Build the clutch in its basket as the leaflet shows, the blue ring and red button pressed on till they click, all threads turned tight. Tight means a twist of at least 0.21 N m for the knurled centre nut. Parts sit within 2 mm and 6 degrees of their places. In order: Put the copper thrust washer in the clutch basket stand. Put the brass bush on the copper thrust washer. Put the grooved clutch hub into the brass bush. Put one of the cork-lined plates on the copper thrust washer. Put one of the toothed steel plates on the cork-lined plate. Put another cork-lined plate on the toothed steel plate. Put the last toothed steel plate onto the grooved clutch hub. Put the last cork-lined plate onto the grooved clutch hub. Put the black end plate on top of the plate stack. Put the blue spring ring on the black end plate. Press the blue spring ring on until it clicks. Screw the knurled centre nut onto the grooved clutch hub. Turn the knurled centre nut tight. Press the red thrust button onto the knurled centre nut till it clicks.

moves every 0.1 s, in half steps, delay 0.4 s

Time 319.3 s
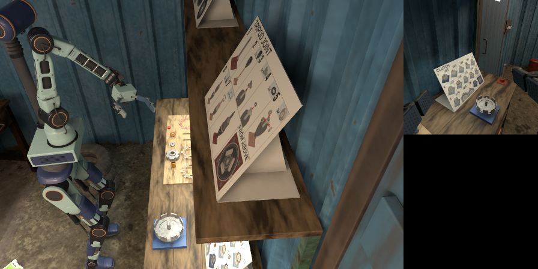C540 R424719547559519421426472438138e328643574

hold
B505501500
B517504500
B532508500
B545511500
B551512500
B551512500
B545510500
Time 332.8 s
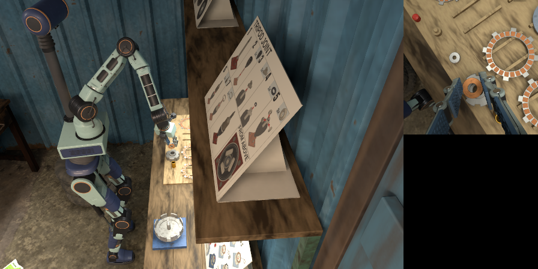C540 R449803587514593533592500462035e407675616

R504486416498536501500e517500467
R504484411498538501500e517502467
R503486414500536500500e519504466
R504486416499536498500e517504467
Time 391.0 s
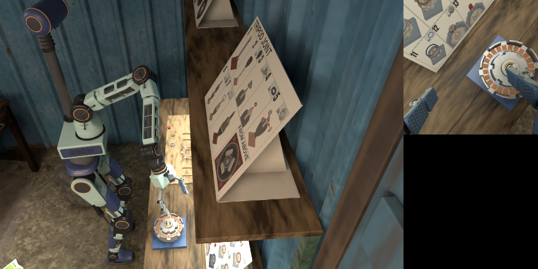C540 R465798492533592479447500415124e429691583

R534510600501482502500
R534510600501482502500
R534508602502482499500
R533508601502482499500e478498550
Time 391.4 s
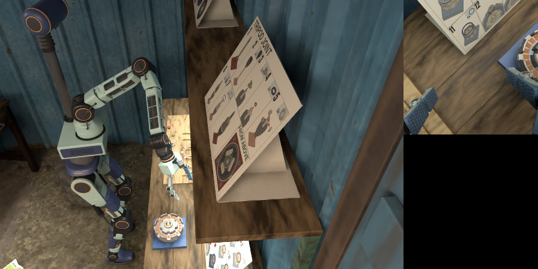C540 R472800514535592484459500409124e425689597

R533508601500482500500e478502550
R534510602500482500500e477502549
R534508602502482499500e478502546
R532508599502484499500
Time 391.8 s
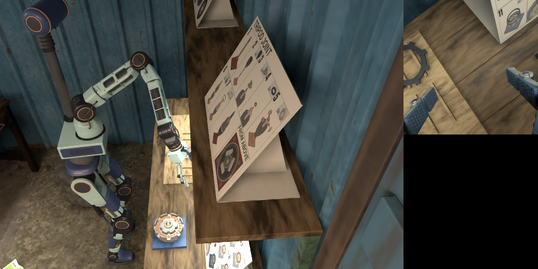C540 R479801533537592489470500405124e421688609

R533510601501482497500
R533510598501482497500
R534508600501482497500
R534508602501482497500e482516538
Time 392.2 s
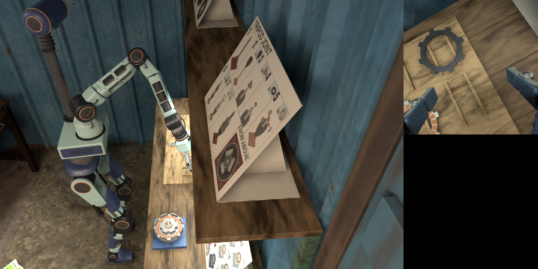C540 R486803555538592494483500402124e416688619

R534508602501482497500
R534508602501482497500
R534508602501482497500
R533508601501482497500
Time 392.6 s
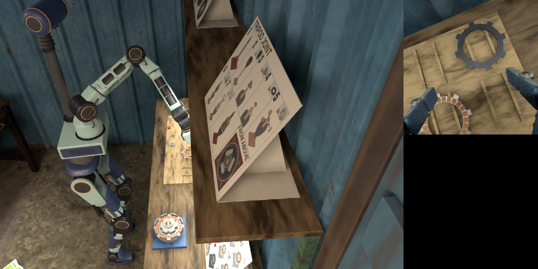C540 R494805577540592499496500400124e412691627

R534508602502482496500
R533508601501482494500e492526524
R533508601501482494500e493532526
R532512599502484496500
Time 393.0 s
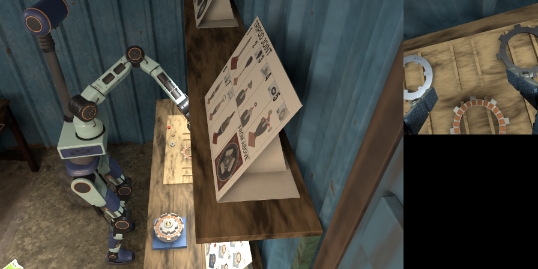C540 R502807599541591504510500400124e409694633

R528524582502486496500
R521538561501488497500
R511542536
R505536511
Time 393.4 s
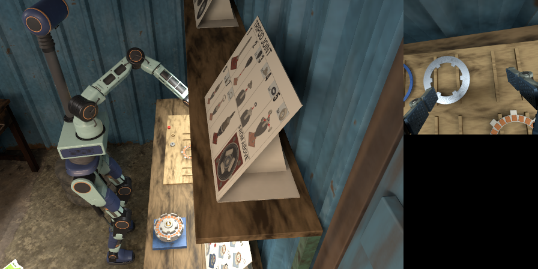C540 R509809621543590510523500403124e408701638

R501520502
R499506498502500499500
hold
hold
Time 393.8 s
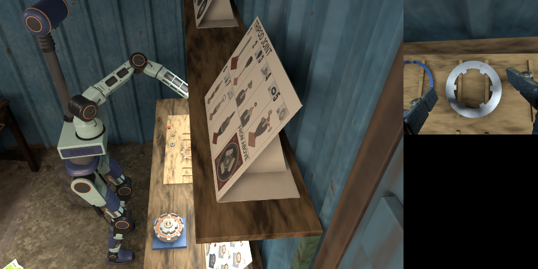C540 R513818633543590513529500404124e410709640

R500510500
R499520498
R499522498
R500518500
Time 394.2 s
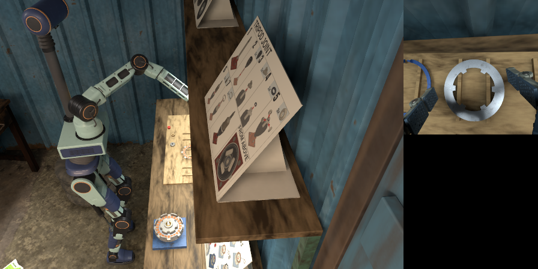C540 R513819633543589513529500404124e410709639

R500510500
hold
hold
R500500500500502500476
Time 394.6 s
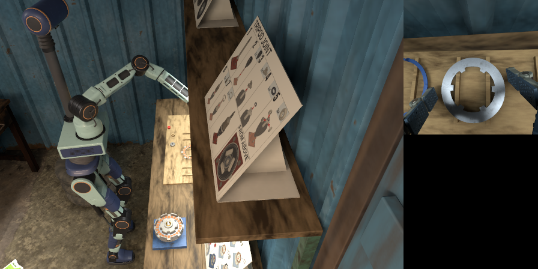C540 R513822632543589513529500404124e411711639

hold
hold
hold
hold
